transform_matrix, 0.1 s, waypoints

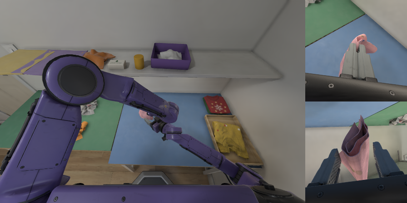R 475 15 139, 70 59 -41, -64 77 0, 60. L 508 42 236, 64 55 -54, 65 -76 0, 4. Base. Head 0 50. Camera 127 0 716, 64 0 -77, 0 -100 0
right matrix: -0.317 -0.642 0.698 0.475 -0.262 0.767 0.586 0.015 -0.912 0.003 -0.411 0.139; gripper: 0.060
left matrix: 0.408 0.646 0.645 0.508 0.346 -0.763 0.546 0.042 0.845 0.000 -0.535 0.236; gripper: 0.004
base: 0.000 0.000 0.000
head: 0.000 0.873

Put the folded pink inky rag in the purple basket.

right matrix: -0.311 -0.647 0.696 0.476 -0.266 0.763 0.589 0.016 -0.912 -0.001 -0.409 0.139
left matrix: 0.409 0.646 0.645 0.508 0.346 -0.763 0.546 0.042 0.845 0.000 -0.535 0.236; gripper: 0.006
base: 0.001 0.000 0.000
head: 0.002 0.864
